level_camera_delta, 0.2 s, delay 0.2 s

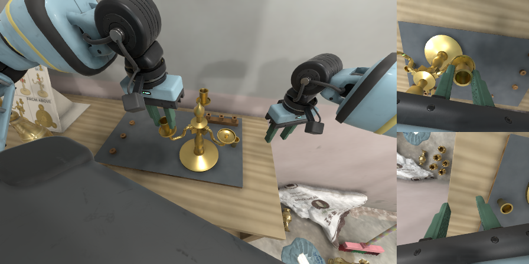R 246 371 295, 0 100 -1, -97 -1 -23, 45. L -85 273 264, 6 100 2, -96 5 28, 29. Base. Head 26 50. Camera 497, 0 76 65, 100 0 0

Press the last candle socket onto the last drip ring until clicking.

R415518540500500500500 L501498501500500501514 B500500500
